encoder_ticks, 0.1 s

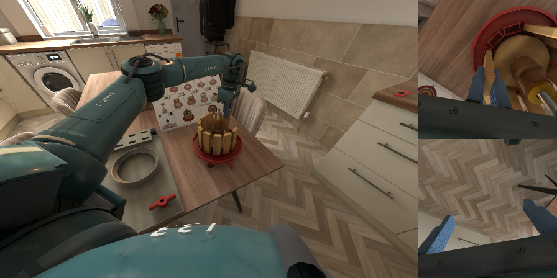R joints -1 118 24 114 -55 97 -147, 327 -352 342, 0 0 -100, 0 100 0, 110. L joints 97 21 -101 51 -79 88 -69, 615 192 164, 0 0 -100, -99 15 0, 11. Torso joints 333. Base. Head 26 43. Camera 104 36 507, 66 32 -68, 43 -90 0
2041,3388,2323,3349,1423,3157,375,110,3153,2287,899,2630,1144,3047,1259,11,333,0,0,2048,2341,2538

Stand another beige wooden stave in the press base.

2041,3388,2323,3349,1423,3157,375,110,3150,2292,901,2635,1144,3040,1260,0,333,0,0,2048,2339,2537
